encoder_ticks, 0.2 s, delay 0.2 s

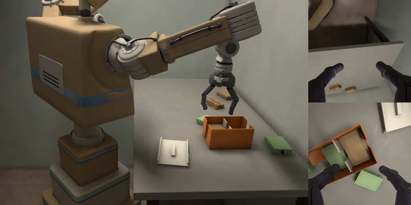R joints 130 49 -124 112 -77 21 34, 363 -356 131, -1 0 -100, -40 91 0, 80, tips 0 -48 146, 0 48 147. L joints 136 65 -115 138 -70 3 34, 374 310 176, 42 -17 -89, 60 79 13, 66, tips 0 42 146, 0 -41 147. Torso joints 439. Base. Camera -455 -868 533, 63 67 -38, 74 -68 3
3525,2602,634,3322,1169,2283,2438,80,0,-48,146,0,48,147,3596,2791,744,3613,1250,2081,2438,66,0,42,146,0,-41,147,439,0,0,2048

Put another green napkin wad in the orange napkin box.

3477,2508,639,3238,1212,2293,2942,81,0,-48,146,0,49,147,3595,2792,743,3614,1251,2079,2438,66,0,41,146,0,-41,147,439,0,0,2048
